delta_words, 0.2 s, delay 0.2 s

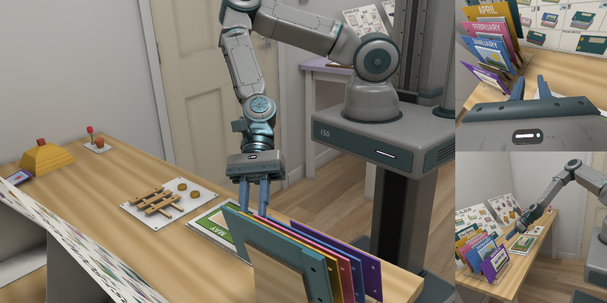R 12 405 607, -15 59 -80, -94 17 30, 26. Base. Camera 515, -4 41 91, 100 9 0

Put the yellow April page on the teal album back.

R left 15 up 16 near 42 tipnear 9 ccw 24 tipright 7 B500500500
